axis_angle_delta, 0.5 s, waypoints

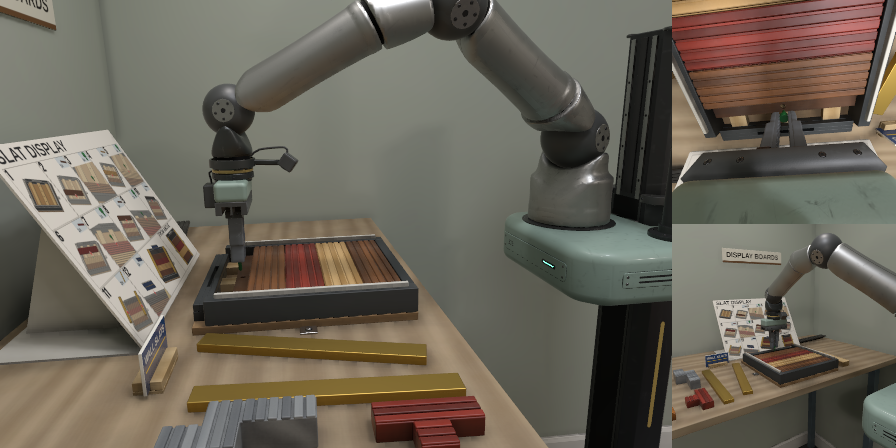R 665 102 923, 1 0 -100, 3 100 0, 11. Base. Camera 598 884 1150, -11 -97 -23, -99 12 -3

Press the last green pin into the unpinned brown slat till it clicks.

position: -0.3 -0.2 -2.6; rotation: -0.07 -1.00 -0.02 2.1; gripper: 0.2
